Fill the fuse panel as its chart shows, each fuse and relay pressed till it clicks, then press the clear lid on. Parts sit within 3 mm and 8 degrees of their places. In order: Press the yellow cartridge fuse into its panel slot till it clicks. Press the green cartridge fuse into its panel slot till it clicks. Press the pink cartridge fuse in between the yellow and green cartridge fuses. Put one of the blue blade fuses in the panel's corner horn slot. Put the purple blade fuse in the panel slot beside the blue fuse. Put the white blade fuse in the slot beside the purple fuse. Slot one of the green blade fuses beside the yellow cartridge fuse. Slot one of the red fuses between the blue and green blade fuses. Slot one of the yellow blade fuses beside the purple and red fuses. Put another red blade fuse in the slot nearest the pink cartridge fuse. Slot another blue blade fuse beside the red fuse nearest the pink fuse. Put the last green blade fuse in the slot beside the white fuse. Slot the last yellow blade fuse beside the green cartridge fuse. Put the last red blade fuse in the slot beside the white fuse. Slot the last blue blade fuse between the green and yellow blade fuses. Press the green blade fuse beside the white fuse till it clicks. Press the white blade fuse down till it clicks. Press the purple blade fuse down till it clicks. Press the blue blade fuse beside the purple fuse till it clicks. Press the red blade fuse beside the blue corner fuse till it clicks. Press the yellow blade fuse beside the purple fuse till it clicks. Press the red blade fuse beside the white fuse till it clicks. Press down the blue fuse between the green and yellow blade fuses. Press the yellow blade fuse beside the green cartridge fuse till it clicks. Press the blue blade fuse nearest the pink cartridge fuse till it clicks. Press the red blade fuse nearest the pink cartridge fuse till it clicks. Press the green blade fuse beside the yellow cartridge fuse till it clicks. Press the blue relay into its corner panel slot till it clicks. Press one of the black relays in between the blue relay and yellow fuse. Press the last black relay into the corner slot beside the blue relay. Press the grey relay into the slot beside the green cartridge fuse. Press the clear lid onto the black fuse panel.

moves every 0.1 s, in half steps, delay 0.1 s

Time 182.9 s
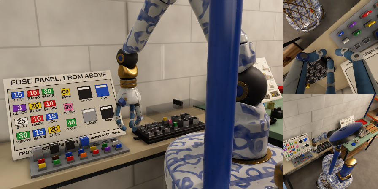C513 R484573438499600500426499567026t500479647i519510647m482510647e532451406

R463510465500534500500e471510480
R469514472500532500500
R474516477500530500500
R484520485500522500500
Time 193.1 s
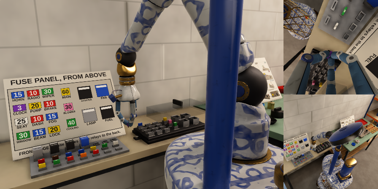C513 R486572451500600500453500588002t500488646i506505645m495505645e528454408

R556510571
R542518556
R532526540
R517526521
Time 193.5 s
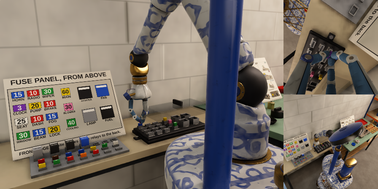C513 R496575464500600500453500588002t500488646i506505645m495505645e530455415

R506522507
R500512500500498500500
hold
R500500500500500500500
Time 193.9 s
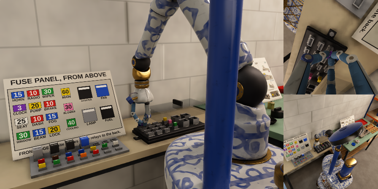C513 R497579466500600500452500588002t500488646i506505645m495505645e529458419

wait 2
R500502500
R500504500
R500506500500502500500
R500506500
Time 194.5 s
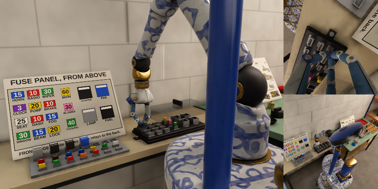C513 R497580466500600500453500588002t500488646i506505645m495505645e529458419

R500510500
R500512500
R500514502
R500514502t500512494i488492492m512492492
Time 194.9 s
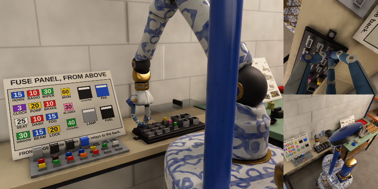C513 R497582466500600500453500588002t500489646i506505644m495505645e528459420

R500514500t500513493i486491490m513491490
Rt500514492i485490489m515490488
Rm515490489
Rt500514493
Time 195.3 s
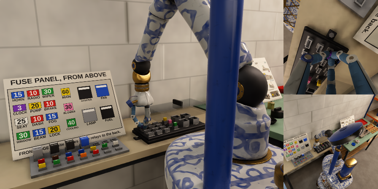C513 R497583466500600500453500588001t500489645i506505644m495505644e528459420

R500508500t500511495i488492492m511492492
R500506500t500504499i496497498m504497498
R500504500t500499500i501500500m499500500
R500500500i501501500m499501500
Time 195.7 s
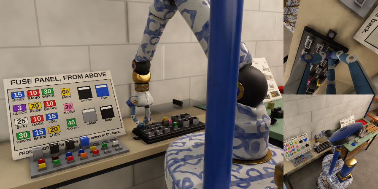C513 R497582466500600500453500588002t500488646i506505644m495505644e528459420

R500494500t500499499i502501500m499501500
R500478498t500498500m498501500
R494462493t500494500i505503500m493503500
R475458471t500493500i508504501m490504501
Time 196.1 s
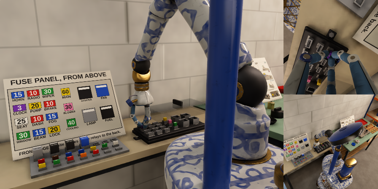C513 R497580466500600500453500588007t500486646i509506644m492506645e529457418

R452464445t500495501i508504502
R434476427m494502502
R428490418i503501501
R427502416
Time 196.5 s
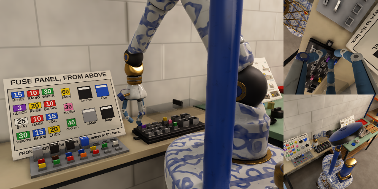C513 R488573456500600500453500588023t500479647i516510646m484510646e529455411

R430508420
R442518436i501500500
R458526452
R475528473
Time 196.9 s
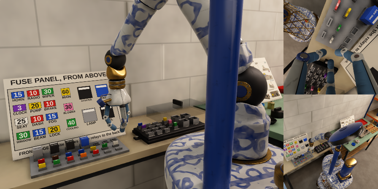C513 R474575440501600500453500588025t500479647i517510646m482510647e523456406

R491524490
R498514499
hold
hold
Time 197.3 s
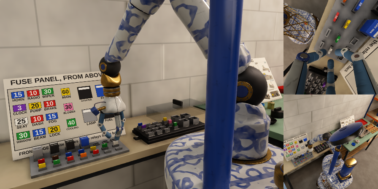C513 R471580436500600500453500589025t500479647i518510646m482510647e519458406

hold
R500512502500498500500t500506500i496498500m504498500
R500526502
R500528502t500506500i496498500m505497500
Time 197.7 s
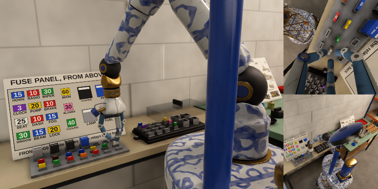C513 R471582436500600500453500588021t500482647i516510646m484509647e518458406

R500520500t500506500i496498500m505497500
R500510500t500506500i496498500m505497500
Rt500506500i496498500m505497500
Rt500501499i496497500m501499499
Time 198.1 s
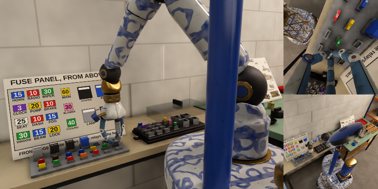C513 R471585436500600500453500588009t500489648i512508647m489507647e516460408

Rt500506496i493495496m507495495
Rt500513493i486491491m515491490
Rt500518490i482489487m519488487
Ri487490490m514489490
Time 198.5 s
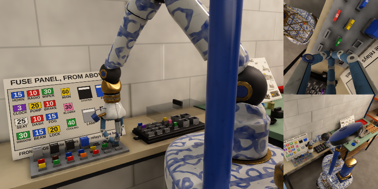C513 R471586436500600500453500588002t500490646i507506645m494506644e516460408

Rt500517490m513488490
Ri488489491m512488491
R500496500
R500480502
R505462505i489489491m511487491
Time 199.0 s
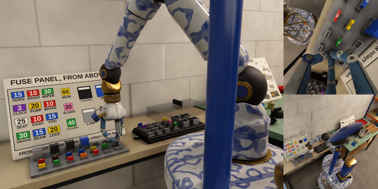C513 R471585436500600500453500588002t500490646i507506644m495506644e516460407

R524446517
R547442534
R570458552i489488491m510486491
R585480564t500516491i486490490m515489489
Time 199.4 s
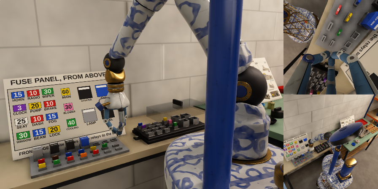C513 R476575440500600500453500588002t500490646i507506644m494505644e524455406

R590496567
R585504564
R572516553
R555524541
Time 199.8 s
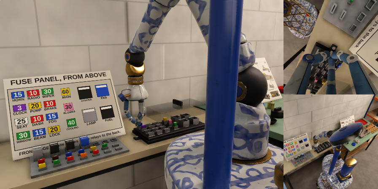C513 R496573455500600500453500588002t500490646i507506644m495506644e533453412

R530528522
R512526507
R500516500
hold
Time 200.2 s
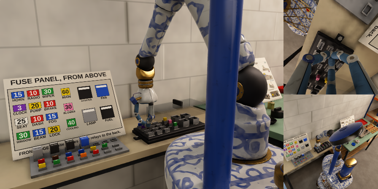C513 R501579459500600500453500588002t500490646i507506644m495506644e533454415

hold
hold
R500500500
R502502501
R502506501
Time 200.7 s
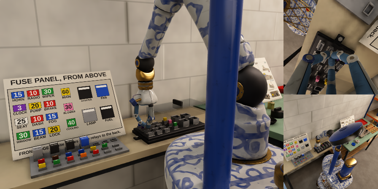C513 R501580459500600500453500588002t500490646i507506644m495506644e532455416

R500508500
R500510500
R500512500
R500514500
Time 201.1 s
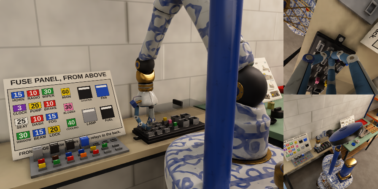C513 R501581459500600500453500588001t500490646i506506644m495506644e531456417

R500516500e486506503
hold
hold
R500510502
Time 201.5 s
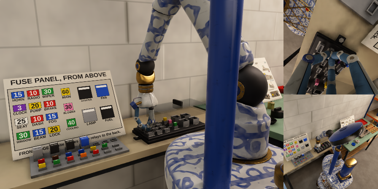C513 R501582459500600500453500588001t500490646i506506644m495506644e530456417

hold
Rt500512494i490492493m511491493
R500506502t500504498i496497498m504497498
R500502502t500499500i501500500m499500500
R500500502t500499500i501501500m499501500
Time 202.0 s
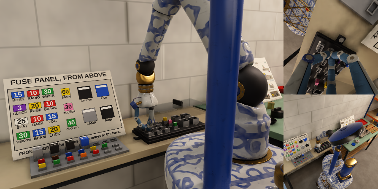C513 R501582459500600500453500588003t500489646i507506644m495506645e530456417

R500494500t500499500i501501500m498501500
R500478500t500498500i502501500m498501500
R495464495t500494499i505502500m495502500
R471460480t500491500i508503501m491503501
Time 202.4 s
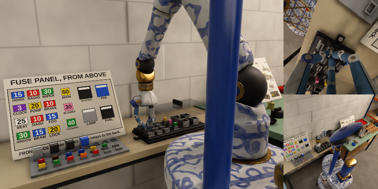C513 R501578459500600500453500588009t500486646i510508645m492508645e532454414

R444464462t500493500m491503502
R424476446i506502501
R414488438i503501501m496501501
R409498437
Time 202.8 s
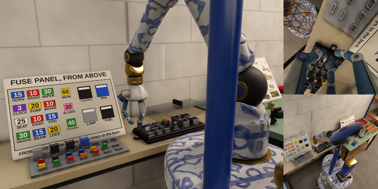C513 R489573451500600500453500588024t500479647i517510646m484510646e530453409

R409502437i501500501
R414504440
R419508443
R436518455
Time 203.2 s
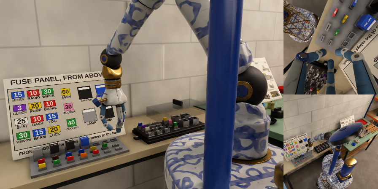C513 R470574437501600500453500588026t500479646i518511647m482511647e522456405

R453528468500500502500
R473528482
R490522492
R500512498
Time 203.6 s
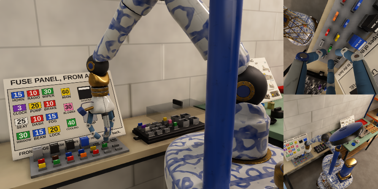C513 R462579431501600500453500588026t500479646i518511647m482511647e515460403

hold
R500500502
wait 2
R500500500
R500508500t500505500i496497500m504497500
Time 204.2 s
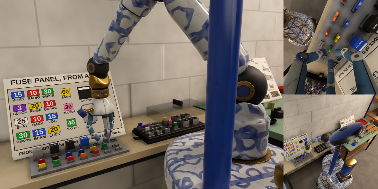C513 R462580431500600500453500588026t500479646i518511647m482511647e514460404

R500520500
R500526500t500505500i495497500m504497500
R500524500t500505500i495497500m505497500
R502516500t500505500i495497500m505498500
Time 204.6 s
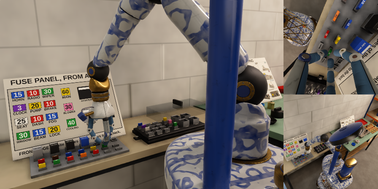C513 R462583431500600500453500588017t500484647i514508647m485508647e512462404

Rt500505500i495497500m505498500
Rt500505500i495497500m505497500
R500500500t500503499i496498498m503497498
Rt500508495i489493492m510493493
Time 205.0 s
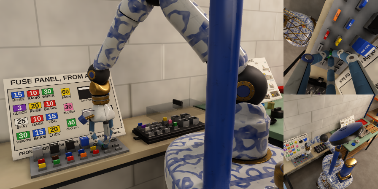C513 R462585431500600500453500588008t500488647i510506648m490507647e511463405

Rt500514491i483489487m517489487
Rt500516490i484488487m517489487
Rt500516491i486489490m514489490
Rt500516491i484489489m515490489
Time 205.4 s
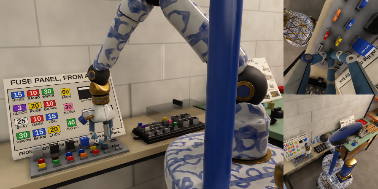C513 R462586431500600500453500588001t500489646i506505644m494505644e511463405

Rt500515492i485490489
R500490500
R500474500
R511456510
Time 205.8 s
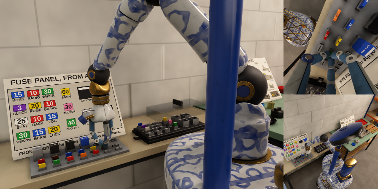C513 R462585431500600500453500588001t500489646i505505645m494505644e511462405

R529442526i484489489
R548446546
R564466565
R575486577i484489488
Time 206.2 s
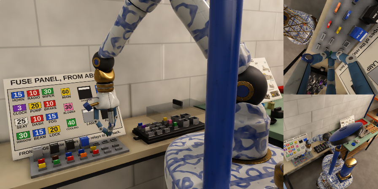C513 R467574437500600500453499588001t500489646i505505645m494505644e519457404

R580496580
R578498578
R578498578
R578500580
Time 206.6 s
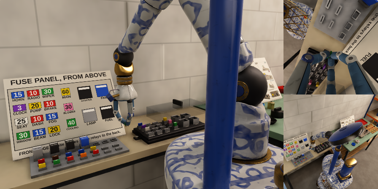C513 R485572455499600500453500588001t500489646i505505645m494505644e529455412

R581500582
R578502578
R575504575
R564512563
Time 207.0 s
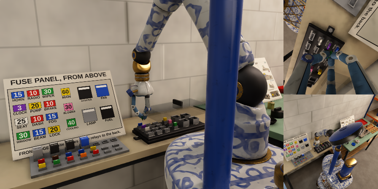C513 R500573470500600500453500588001t500489646i505505645m494505644e533456418

R551522550
R532526533
R513526513e489514515
R502518501
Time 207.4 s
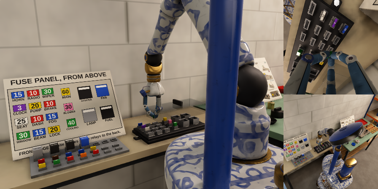C513 R511577481500600500453500588001t500489646i505505645m494505644e535459426

hold
R500502500
hold
hold
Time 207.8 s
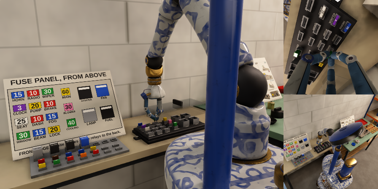C513 R511579482500600500453500588001t500489646i505505645m494505644e533460427

hold
R500502500
R499504502
R499506502
R498508500
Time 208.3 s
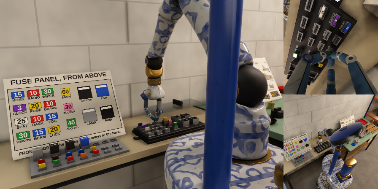C513 R511580482500600501453499588001t500489646i505505645m494505644e533460427

R500510500
R500512500
R500514500
R500516500
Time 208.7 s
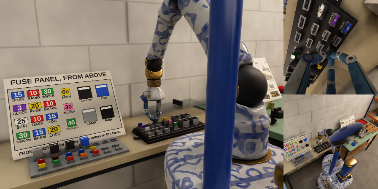C513 R510582482500600500453500588001t500489646i505505645m494505644e533461428

hold
hold
hold
R500506500t500508496i492494495m508495495
R500504500t500499500i499500500m501500500
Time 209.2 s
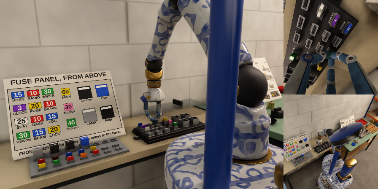C513 R510582482500600501453499588001t500489646i505505645m494505644e532461428

R500500500i501500500m499500500
R500494500t500499500i501501500m499501500
R500478500t500499499i502501499m498501499
R497464495t500498499i502501499
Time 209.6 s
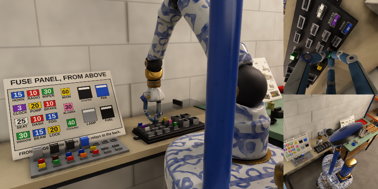C513 R510581482500600500453500588006t500487646i507506645m492506645e533461428

R477460472t500493500i509504501m493503501
R456464451t500493501i509504502m492504502
R439476432i508503502m492503502
R432490421
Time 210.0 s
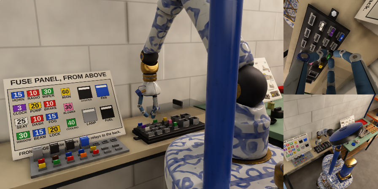C513 R504574475500600501453499588020t500480646i514509646m486509646e533457421

R428498418i503501500
R427500416
R428500418i501500500
R430500420
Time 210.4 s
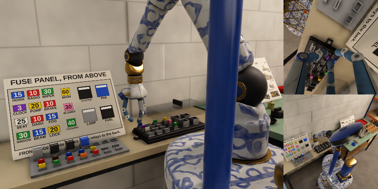C513 R489573457500600501453499588025t500479647i518511646m483510646e529455413

R428500420
R428500418
R428500418
R428500418
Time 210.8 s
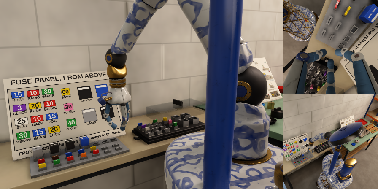C513 R472573438500600501453500588025t500479647i518510646m483510646e523455404

R430504422
R436510429
R448518442
R461526458
